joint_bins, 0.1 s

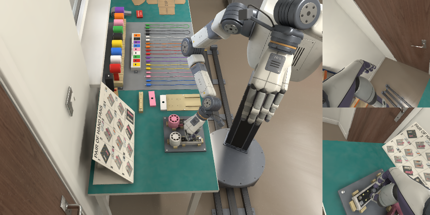R joints -18 34 -33 113 -21 -71 84, 329 -252 57, 0 0 -100, 84 -54 0, 6, tips 15 32 124, 16 62 125, 7 45 63, -10 43 56, -22 42 51. L joints 126 -3 -82 49 -95 95 -128, 597 -68 774, 0 0 -100, -100 0 0, 96, tips 15 12 123, 21 -106 124, 4 -106 125, -13 -107 122, -28 -104 102. Torso joints 875. Base. Camera 1110 -102 1342, -55 -23 -80, -41 91 2

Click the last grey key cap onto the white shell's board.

128 128 128 128 128 128 128 23 128 128 128 128 128 128 128 128 130 128 127 129 128 127 129 128 128 128 128 128 128 128 255 128 128 128 128 128 128 128 128 128 128 128 128 128 128 128 128 128 128 128
